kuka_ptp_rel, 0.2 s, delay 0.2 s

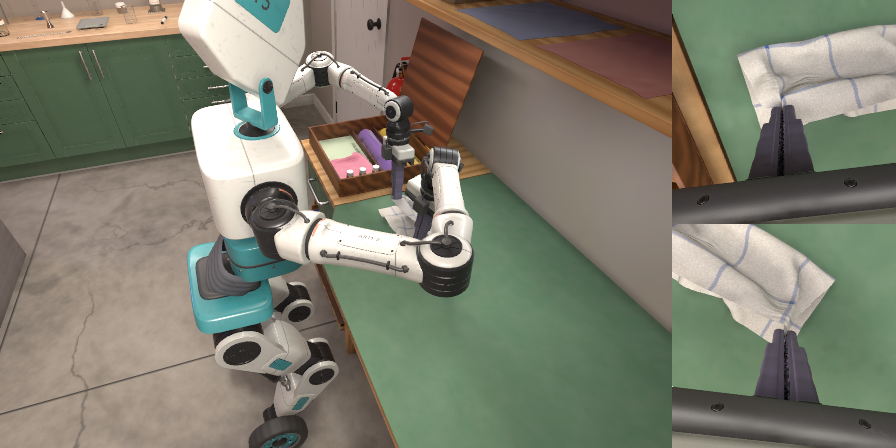R joints 97 46 -92 109 -81 83 -134, 432 -151 82, 1 16 -99, 29 -95 -15, 2. L joints 103 25 -102 95 105 -75 62, 462 43 77, 0 -16 -99, -10 -98 16, 2. Torso joints 279. Base. Camera -36 -818 812, 25 71 -66, 94 -34 -1

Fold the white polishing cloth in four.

R: PTP_REL {A1 -1.22, A2 0.52, A3 -0.86, A4 2.07, A5 -2.02, A6 -0.88, A7 -0.25}
R: GRIP(0.6)
L: PTP_REL {A1 -1.04, A2 0.29, A3 -0.69, A4 1.87, A5 -1.59, A6 1.36, A7 1.39}
L: GRIP(0.0)
